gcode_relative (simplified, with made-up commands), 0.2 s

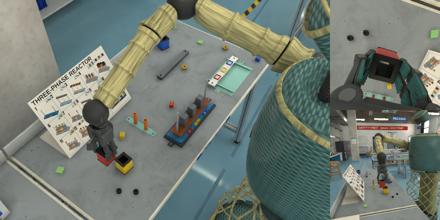R 679 219 160, 0 0 -100, 99 -15 0, 54. Base. Camera 153 737 1253, 29 -57 -77, -89 -46 0

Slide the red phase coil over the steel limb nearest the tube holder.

G91 G1 X-20.7 Y-38.1 Z19.2 A0.0 B0.0 C0.0 S39.1
